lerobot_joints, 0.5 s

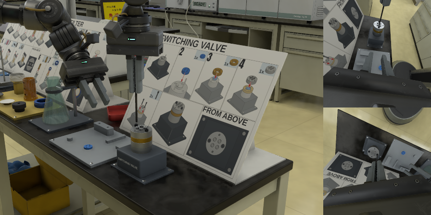R joints 94 -3 -113 63 -71 14 112, 594 -34 192, 0 0 -100, -71 71 0, 3. L joints 53 33 -62 78 -56 10 -144, 571 113 125, 7 -78 -62, -100 -9 0, 24. Torso joints 836. Base. Camera 194 -764 423, 51 80 -32, 84 -54 0
{"right_j1.pos": 94.4, "right_j2.pos": -3.1, "right_j3.pos": -112.5, "right_j4.pos": 62.7, "right_j5.pos": -71.5, "right_j6.pos": 14.1, "right_j7.pos": 112.4, "right_grip.pos": 3, "left_j1.pos": 52.7, "left_j2.pos": 33.4, "left_j3.pos": -61.8, "left_j4.pos": 78.3, "left_j5.pos": -56.4, "left_j6.pos": 10.3, "left_j7.pos": -144.3, "left_grip.pos": 22, "t1.pos": 836.4, "forward.pos": 0.0, "left.pos": 0.0, "turn_left.pos": 0.0}

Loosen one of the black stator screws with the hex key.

{"right_j1.pos": 93.7, "right_j2.pos": -2.8, "right_j3.pos": -110.4, "right_j4.pos": 62.5, "right_j5.pos": -73.2, "right_j6.pos": 12.5, "right_j7.pos": 146.1, "right_grip.pos": 0, "left_j1.pos": 52.7, "left_j2.pos": 33.5, "left_j3.pos": -61.7, "left_j4.pos": 78.5, "left_j5.pos": -56.6, "left_j6.pos": 10.2, "left_j7.pos": -144.1, "left_grip.pos": 22, "t1.pos": 834.0, "forward.pos": 0.1, "left.pos": 0.0, "turn_left.pos": 0.0}
